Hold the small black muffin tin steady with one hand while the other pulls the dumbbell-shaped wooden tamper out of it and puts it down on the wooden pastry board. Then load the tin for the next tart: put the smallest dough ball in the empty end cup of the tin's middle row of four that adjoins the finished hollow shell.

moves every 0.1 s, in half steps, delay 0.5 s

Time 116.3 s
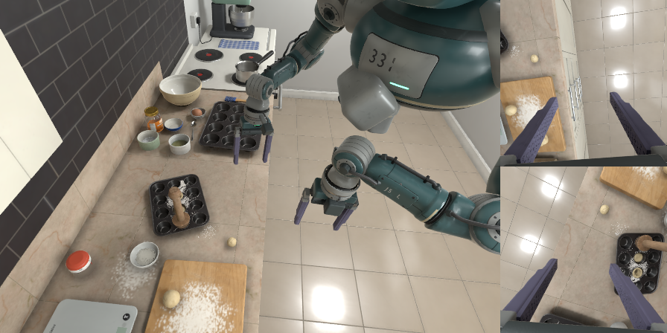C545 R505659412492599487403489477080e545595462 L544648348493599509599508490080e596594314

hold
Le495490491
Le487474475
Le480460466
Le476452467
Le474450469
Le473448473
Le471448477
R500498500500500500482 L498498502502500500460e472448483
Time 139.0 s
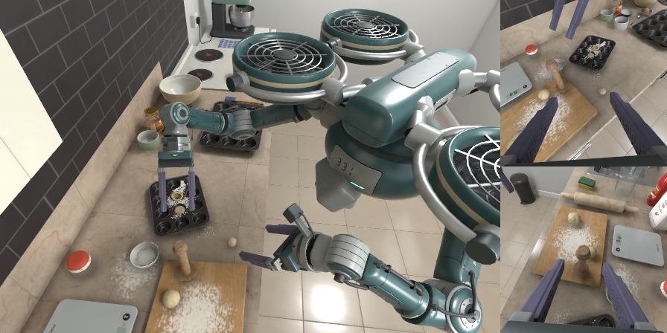C545 R460654360505572431400500493058e498637429 L509650337442565549564500577080e592636299

R566574546500510500500
R572580550500510500500
R573584552500510498500
R575586553500510498500
R573588552502510498500
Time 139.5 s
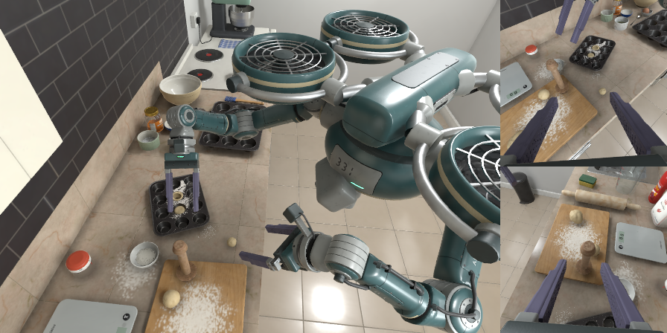C545 R464658363504572431400500495050e501641434 L508650337442565549564500577080e592636299

R570590544502510498500
R554596528502510498500
R536598514500510500500
R518578500500508500500
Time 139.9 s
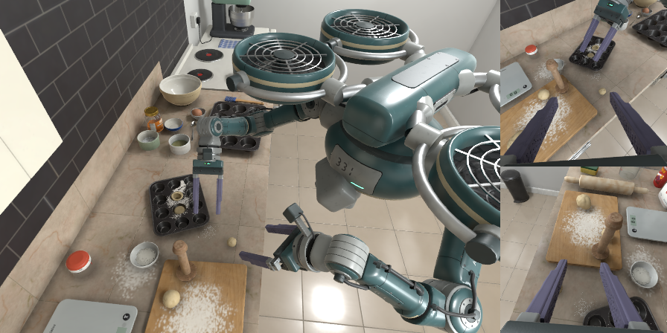C545 R478673372498571430400500502050e515651450 L508650337442565549564500577080e592636299

R507554495
R500526496502502500500
hold
hold
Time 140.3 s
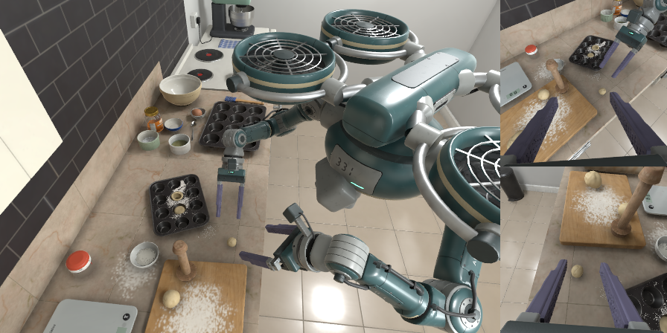C545 R491691381494572430400500510050e535658459 L509650337442565549564500577080e592636299

hold
R499508494
R497518488
R496532480
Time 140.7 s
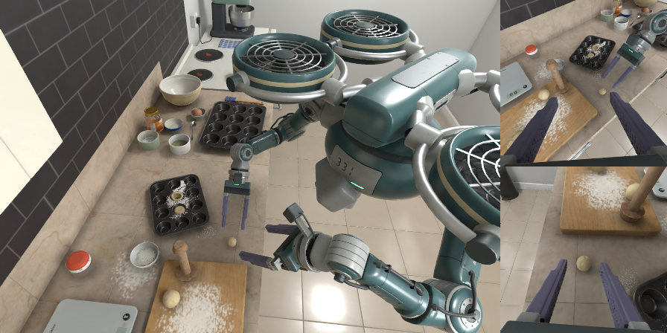C545 R493703380491571431401500513050e541661457 L509650337442565549564500577080e592636299

R495540476
R495540476
R495534478
R498526484
R499522488
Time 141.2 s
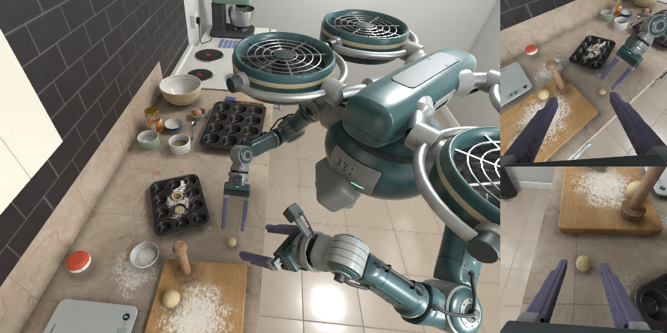C545 R493704379491572431401500513050e541661456 L509650337442565549564500577080e592636299

R499512494
hold
hold
R500500500500500500475
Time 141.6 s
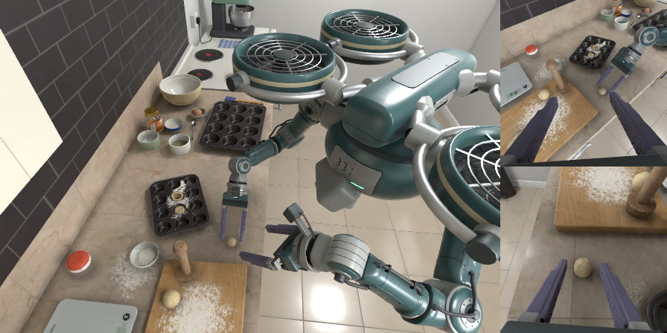C545 R492712375491572431401500513050e540664451 L509650337441565548564500577080e592636299

hold
hold
hold
hold
hold
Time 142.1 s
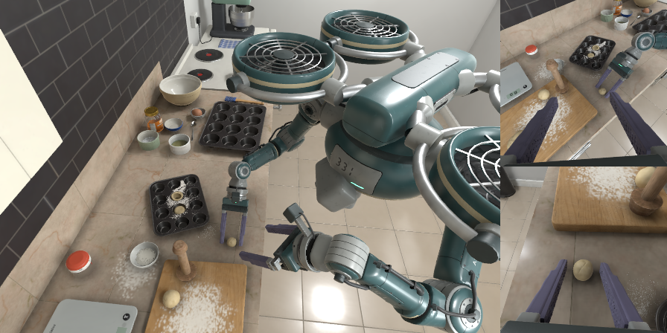C545 R492715373491572431401500513050e540665449 L509650337442565549564500577080e592636299

hold
hold
hold
hold
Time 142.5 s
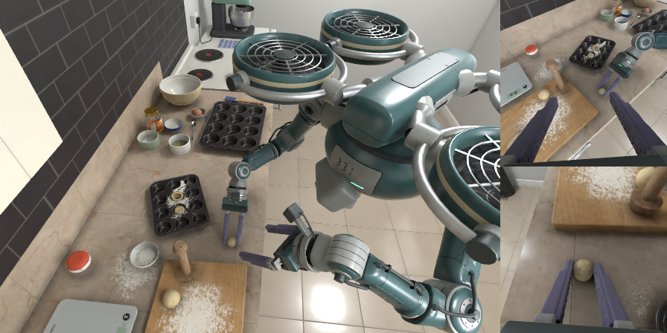C545 R491715373491572431401500513026e540665449 L509650337442565549564500577080e592636299

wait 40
R500498500
R500492500
R500482502
R500468500
R500458500
R500460500
R500472500
R500486500
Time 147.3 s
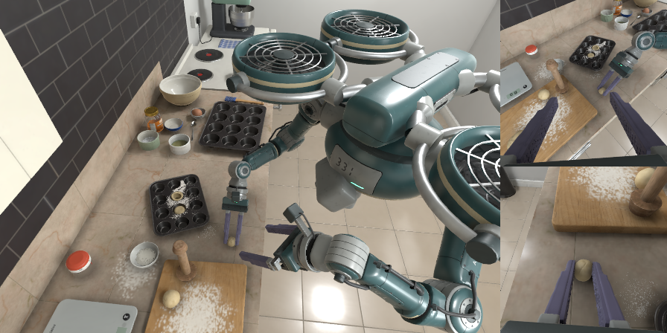C545 R492714373491572431401500513025e540665449 L509650337442565549564500577080e592636299

hold
hold
hold
R491494507500504500500
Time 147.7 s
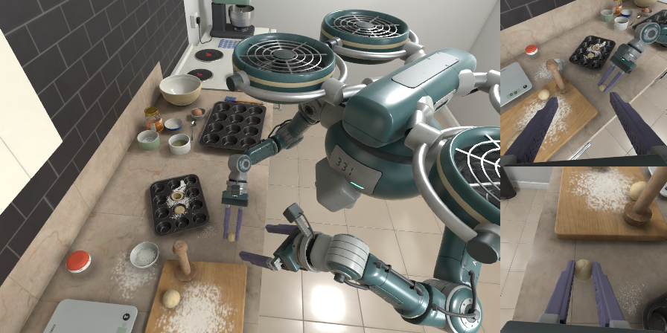C545 R492706373491572431401500514025e539664451 L508650337442565549564500577080e592636299

R478486519500508500500
R459476541498516500500
R441470559498524500500
R426474575498530500500
R417480580498532502500
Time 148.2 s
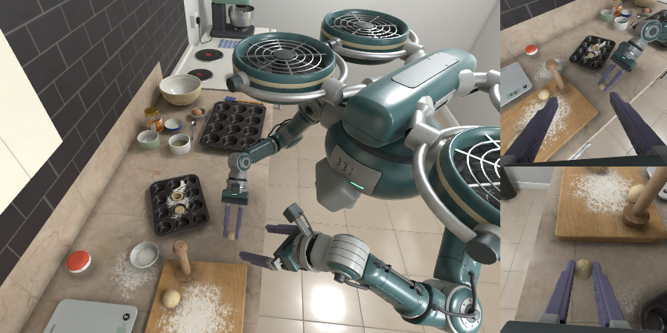C545 R491705373491572431401500514025e539664451 L509650337442565549564500577080e592636299

R415490585498532502500
R414496585500532502500
R416500587500534500500
R416500587498534502500
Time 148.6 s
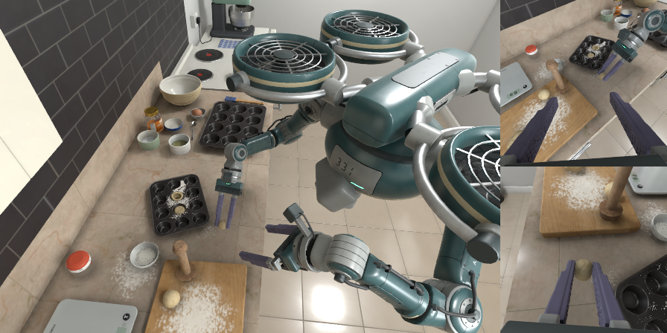C545 R482700382482571432403500526025e539662454 L509650337442565549564500577080e592636299

R414500587498534502500
R414502589500534502500
R416504587500532502500
R419512584500532502500
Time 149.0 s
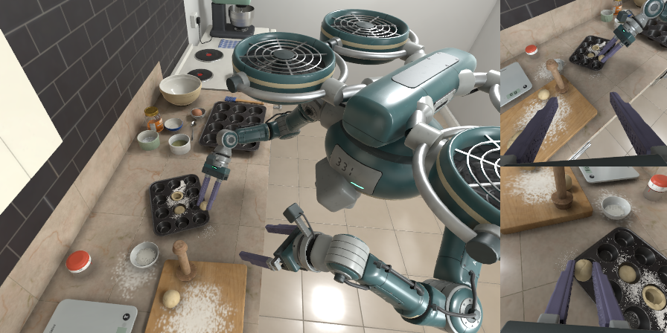C545 R466699399467570437411500546025e537659457 L509650337441565549564500577080e592636299

R430526571500530502500
R444538557500526500500
R462540539500518500500
R477530525500512500500
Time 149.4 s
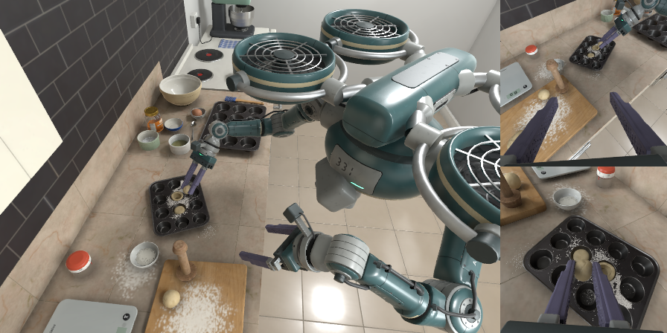C545 R449699416453569445424500565025e533658457 L508650337441565549564500577080e592636299

R489518511
R497508504502504502500
hold
hold
